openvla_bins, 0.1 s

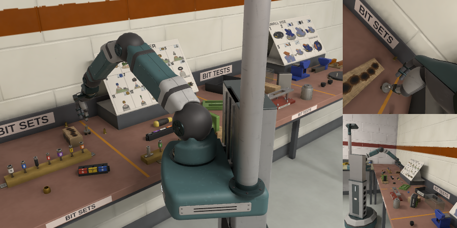R -406 15 1529, 4 92 40, -65 -28 71, 23, tips 15 28 124, 21 66 125, 4 66 125. Base. Camera 690, -4 -92 -40

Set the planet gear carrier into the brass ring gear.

128 132 130 128 128 128 63 128 128 128 128 128 128 128 128 128 128 128 128
